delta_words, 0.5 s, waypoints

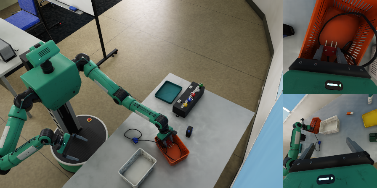R -414 1249 652, 80 59 -9, -41 44 -80, 110. L 116 1493 816, 24 94 -22, -75 4 -66, 44. Camera 1535, -4 76 65, 100 5 0

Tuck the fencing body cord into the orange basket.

R right 0 tipaway 0 L right 0 tipaway 0 open 14
